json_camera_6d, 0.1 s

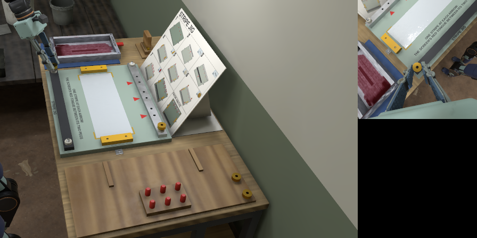R -472 -211 1550, 32 79 52, -24 60 -77, 26. Base. Camera 943, 12 -77 -63
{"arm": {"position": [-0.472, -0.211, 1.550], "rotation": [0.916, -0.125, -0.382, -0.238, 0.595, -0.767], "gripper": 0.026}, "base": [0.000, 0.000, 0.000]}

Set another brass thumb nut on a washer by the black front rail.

{"arm": {"position": [-0.472, -0.208, 1.552], "rotation": [0.916, -0.125, -0.382, -0.238, 0.596, -0.767], "gripper": 0.000}, "base": [0.000, 0.000, 0.000]}
